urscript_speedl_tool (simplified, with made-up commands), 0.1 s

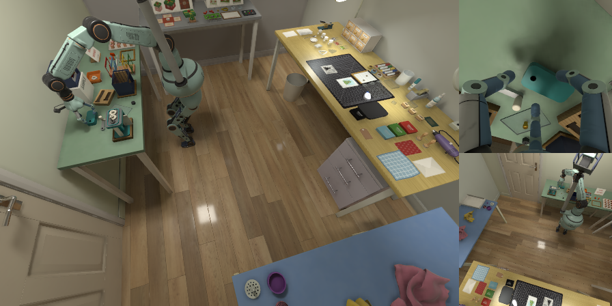R -889 880 786, -1 100 -1, -26 0 96, 77, tips 0 -46 147, 40 23 147, -40 23 147. Base. Camera 1760, 1 86 51, 100 -1 0

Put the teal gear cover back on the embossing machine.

speedl(in_tool([-0.001, 0.000, 0.076, 0.00, 0.00, 0.00]), a=5)
rq_move(117)
set_thumb([0.000, 0.000, 0.000])
set_index([0.000, 0.000, 0.000])
set_middle([0.000, 0.000, 0.000])
set_base([0.000, 0.000, 0.00])
